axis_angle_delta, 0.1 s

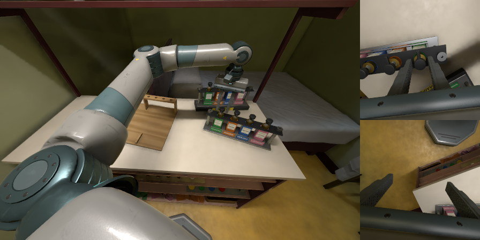R 438 -284 258, 0 0 -100, 0 100 0, 128. L 650 135 161, 0 0 -100, -16 99 0, 38. Base. Head 34 44. Camera 124 45 554, 59 40 -70, 56 -83 0

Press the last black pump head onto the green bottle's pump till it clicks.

right position: 0.0 0.0 0.0; rotation: -0.97 0.23 -0.07 0.1
left position: 0.0 0.0 -0.1; rotation: 0.52 0.73 -0.44 0.2
base: 0.0 0.0 0.0
